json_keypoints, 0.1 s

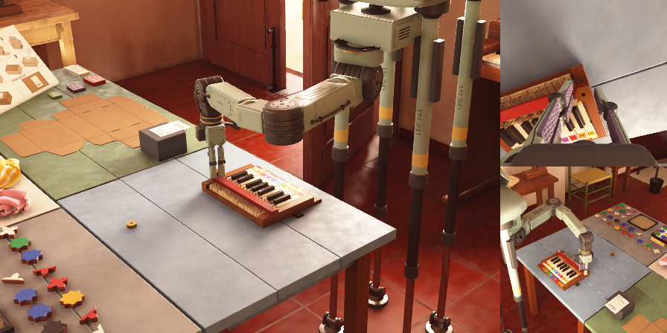R 493 -308 64, 0 0 -100, -47 -88 0, 37. Base. Camera 1759 1063 999, -64 -62 -45, -68 73 -3
{"arm": {"points": [492.3, -308.0, 184.4, 506.0, -282.8, 64.4, 479.0, -332.9, 64.3]}, "base": [0.0, 0.0, 0.000]}

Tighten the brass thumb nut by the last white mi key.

{"arm": {"points": [492.1, -308.1, 184.2, 491.8, -279.4, 64.3, 492.9, -336.3, 64.2]}, "base": [-0.1, -0.1, 0.000]}
